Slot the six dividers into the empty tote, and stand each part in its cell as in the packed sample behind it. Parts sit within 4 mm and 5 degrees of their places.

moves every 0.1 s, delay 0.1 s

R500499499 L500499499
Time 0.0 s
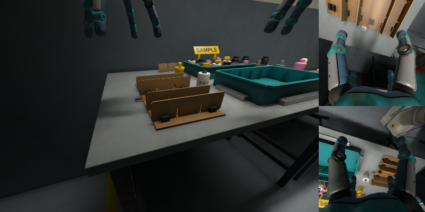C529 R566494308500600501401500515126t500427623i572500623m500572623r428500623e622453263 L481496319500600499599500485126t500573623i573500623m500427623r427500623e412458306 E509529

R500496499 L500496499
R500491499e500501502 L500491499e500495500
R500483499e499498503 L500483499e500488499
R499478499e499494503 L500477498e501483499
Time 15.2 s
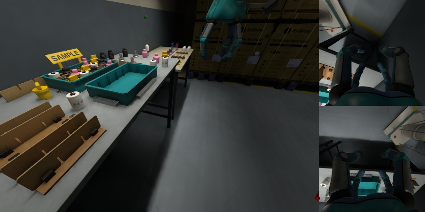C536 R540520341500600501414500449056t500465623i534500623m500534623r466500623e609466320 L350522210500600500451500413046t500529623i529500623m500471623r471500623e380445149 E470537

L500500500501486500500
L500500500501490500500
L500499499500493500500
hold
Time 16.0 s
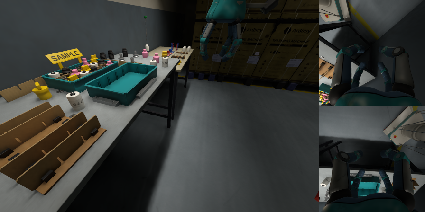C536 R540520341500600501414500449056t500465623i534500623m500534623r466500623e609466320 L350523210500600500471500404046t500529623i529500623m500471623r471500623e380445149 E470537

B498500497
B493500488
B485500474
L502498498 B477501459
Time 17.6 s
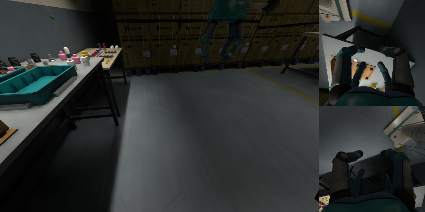C536 R540520341499600501414500449056t500465623i534500623m500534623r466500623e612465318 L350523210500600500470500405046t500530623i529500623m500471623r471500623e379446150 E470537

R499499501 B487493456
L500500499 B495493475
R498499502 L499500499500499500500 B502492488
R497499501 B508492498
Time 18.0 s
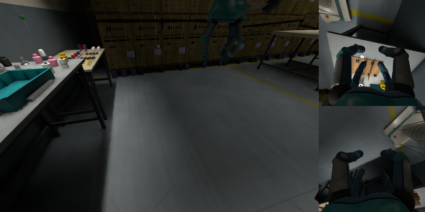C536 R540520341499600501414500449056t500465623i535500623m500534623r466500623e610466320 L350523210500600500470500405046t500530623i529500623m500471623r471500623e380445149 E470537

B513492505
L500499500 B519492512
B524492514
B530492517
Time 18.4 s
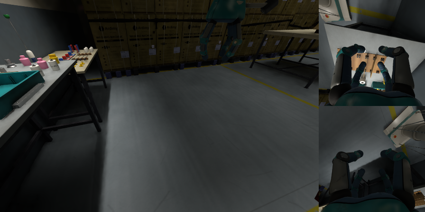C536 R540520341499600501414500449056t500465623i535500623m500534623r466500623e609466322 L350523210500600500471500404046t500530623i529500623m500471623r471500623e380445150 E470537

B535493519
B540493520
B544494519
B549495519
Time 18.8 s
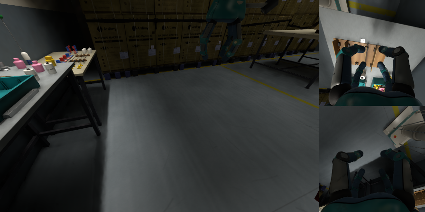C536 R540520341499600501414500449056t500465623i535500623m500534623r466500623e608466323 L350523210500600500471500404046t500530623i529500623m500471623r471500623e379445151 E470537

B553496518
B557496517
B560497516
B563498515
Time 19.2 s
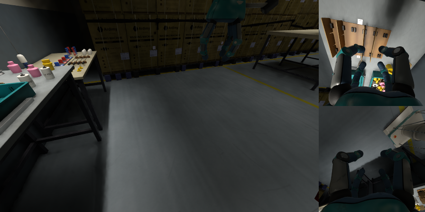C536 R540520341499600501414500449056t500465623i535500623m500534623r466500623e608466323 L350523210500600500471500404046t500530623i529500623m500471623r471500623e379445152 E470537

B566499513
B569499512
B571500510
B572501508
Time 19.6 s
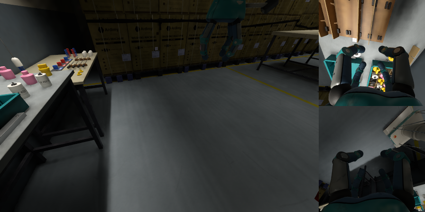C536 R540520341499600501414500449056t500465623i535500623m500534623r466500623e609466321 L350523210500600500471500404046t500530623i529500623m500471623r471500623e380445149 E470537

B573501507
B574501505
B575502503
B575502502
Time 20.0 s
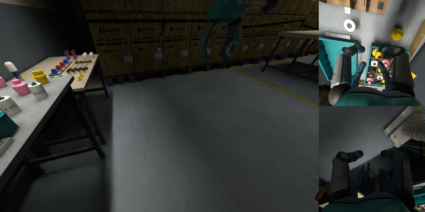C536 R540520341499600501414500449056t500465623i535500623m500534623r466500623e607466324 L350523210500600500470500404046t500530623i529500623m500471623r471500623e378445152 E470537

B574502500
B573502498
B572501497
B569501495
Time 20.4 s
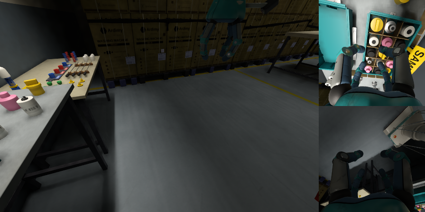C536 R540520341500600501414500449056t500465623i535500623m500534623r466500623e608466323 L350523210500600500470500404046t500530623i529500623m500471623r471500623e378445152 E470537

B567501495
B565501495
B562501495
B559500494
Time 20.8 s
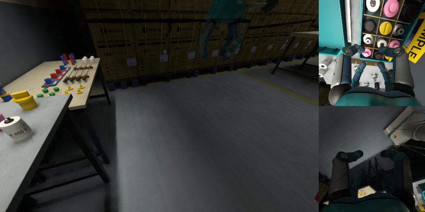C536 R540520341500600500414500449056t500465623i535500623m500534623r466500623e608466323 L350523210500600500471500404046t500530623i529500623m500471623r471500623e379445151 E470537

R501499499 B555500494
B551500497
B547500499
B542500498
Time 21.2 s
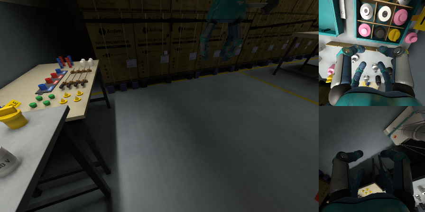C536 R540520341500600500414500449056t500465623i535500623m500534623r466500623e608466322 L350523210500600500470500404046t500530623i529500623m500471623r471500623e379445150 E470537

B537500498
B533500498
B528499499
B522499499
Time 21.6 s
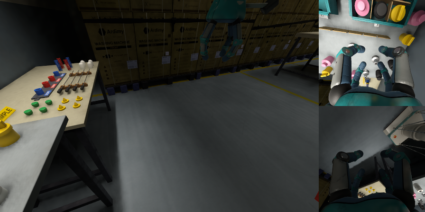C536 R540520341500600500414500449056t500465623i535500623m500534623r466500623e609466321 L350523210500600500470500404046t500530623i529500623m500471623r471500623e380445150 E470537

B516499501
B511499502
B506499502
B502499505
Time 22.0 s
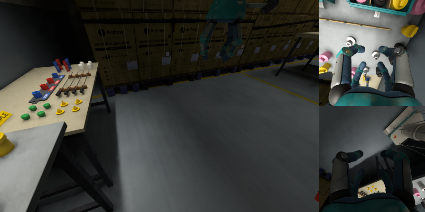C536 R540520341500600500414500449056t500465623i535500623m500534623r466500623e609466320 L350523210500600500470500404046t500530623i529500623m500471623r471500623e380445149 E470537

B500499513
B500499523
R500498499 L501499497 B500500534
B499501545
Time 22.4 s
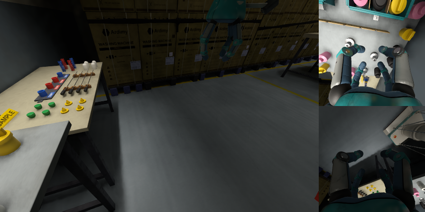C536 R540520341499600501414500449056t500465623i535500623m500534623r466500623e608466322 L350523210500600500471500404046t500530623i529500623m500471623r471500623e381445147 E470537

B499501556
R499499499 L500499498 B500503564
B501505570
B501506576
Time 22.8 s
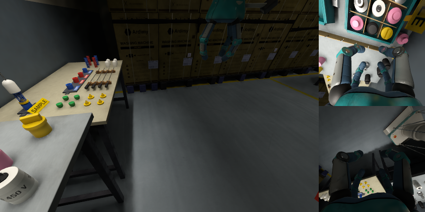C536 R539520341499600501414500449056t500465623i535500623m500534623r466500623e606466324 L350523209500600500470500404046t500530623i529500623m500471623r471500623e382444145 E470537

L500499500 B500507579
B500509579
B500512577
R499499500 B501514575
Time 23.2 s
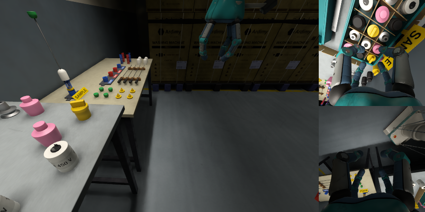C536 R539520341499600501414500449056t500465623i535500623m500534623r466500623e606466324 L350523209500600500471500404046t500530623i529500623m500471623r471500623e383444145 E470537

L499500500 B502515572
B502517564
B502519552
R501499500 B501520543
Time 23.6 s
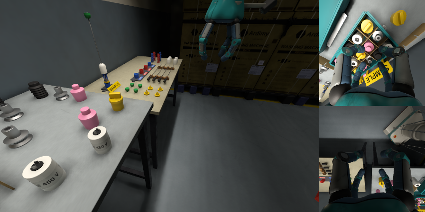C536 R539520341500600501414500449056t500465623i535500623m500534623r466500623e607466323 L350523209500600500470500404046t500530623i529500623m500471623r471500623e382444146 E470537

L500499501 B501522533
R501499500 B501523523
B500524512
R501499500 L500499501
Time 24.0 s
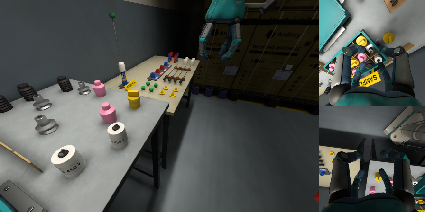C536 R539520341500600500414500449056t500465623i535500623m500534623r466500623e609466321 L350523209500600500470500404046t500530623i529500623m500471623r471500623e381444148 E470537

R502498498
hold
hold
hold
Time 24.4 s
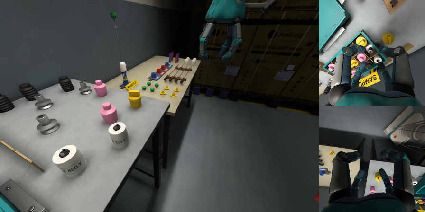C536 R539520341500600501414500449056t500465623i535500623m500534623r466500623e609466321 L350523209500600500470500404046t500530623i529500623m500471623r471500623e381445149 E470537

R501499499
hold
hold
hold
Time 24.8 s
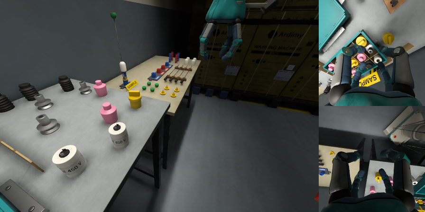C536 R540520341499600501414500449056t500465623i535500623m500534623r466500623e609466320 L350523209500600500470500404046t500530623i529500623m500471623r471500623e380445149 E470537

B500500500 E506500
E524500
E552500
E584500
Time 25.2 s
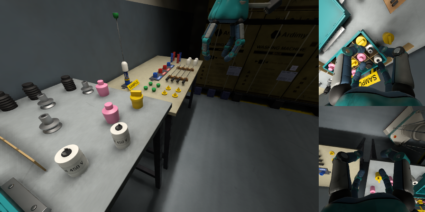C536 R545520338500600500411500454056t500465623i535500623m500534623r466500623e614466314 L349523217500600500466500406046t500530623i529500623m500471623r471500623e377445155 E473537

E613500
E637500
E653500
E660500
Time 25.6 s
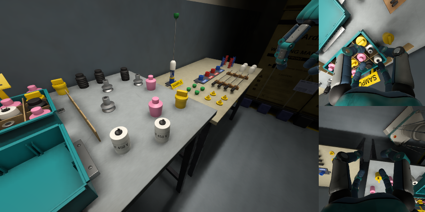C536 R592520305500600501400500501056t500465623i535500623m500534623r466500623e641466252 L362523289500600500426500433046t500530623i529500623m500471623r471500623e357445221 E501537

E658500
E648500
E630500
E604500
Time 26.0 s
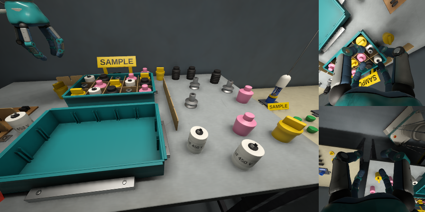C536 R619520231500600501422500563056t500465623i535500623m500534623r466500623e625466159 L430523362500600500400500494046t500530623i529500623m500471623r471500623e383445312 E539537

E572500
hold
hold
hold
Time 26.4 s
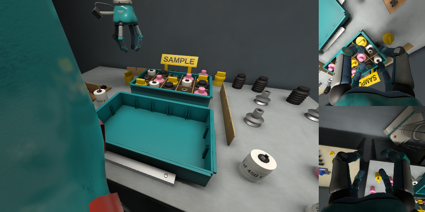C536 R615520195501600501445500583056t500465623i535500623m500534623r466500623e598466124 L473523377500600500403500524046t500530623i529500623m500471623r471500623e414445344 E557537

hold
hold
hold
hold
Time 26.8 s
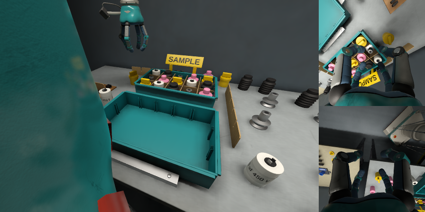C536 R614520194501600501446500584056t500465623i535500623m500534623r466500623e597466123 L475523378500600500403500525046t500530623i529500623m500471623r471500623e416445345 E557537

hold
L500499502500499500500
L501501507500497499500
L502503514500494498500
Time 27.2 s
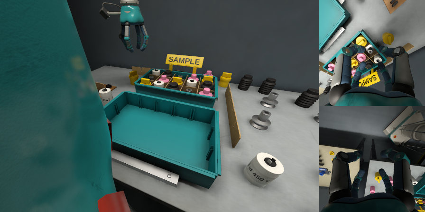C536 R614520194501600501446500584056t500465623i535500623m500534623r466500623e597466123 L475523379500600500403500524046t500530623i529500623m500471623r471500623e416446345 E557537

L502505519499492498500
L502507524499490498500
L502509528499488498500
L502511531499486498500e511519511
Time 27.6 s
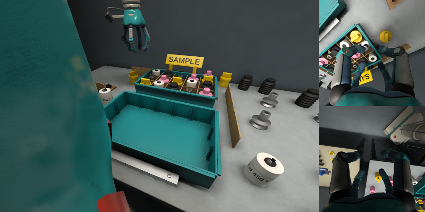C536 R614520194501600501446500584056t500465623i535500623m500534623r466500623e597466123 L476526388503600499401503511046t500530623i529500623m500471623r471500623e419452349 E557537

L502513533499485498500e515519512
L503515534499484499500e520519513
L502517533499484500500
L502517531499484500500
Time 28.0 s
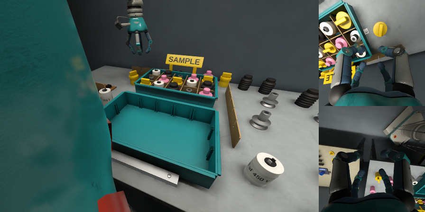C536 R614520194501600501446500584056t500465623i535500623m500534623r466500623e597466123 L478533402506600498401505488046t500530623i529500623m500471623r471500623e427461354 E557537

L502517529499484501500
L502515527500484501500e527519510
L503513524500485502500e528515507
L503511521500486502500e528513506
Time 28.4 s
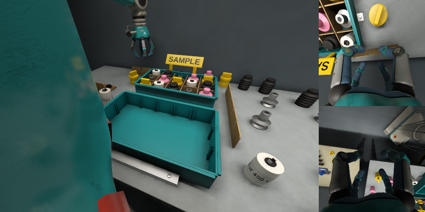C536 R614520194501600501446500584056t500465623i535500623m500534623r466500623e597466123 L479540414505600498406504465046t500530623i529500623m500471623r471500623e438469358 E557537

L503509518501488502500
L503506515501489502500
L502504512501491502500
L502502510501492502500
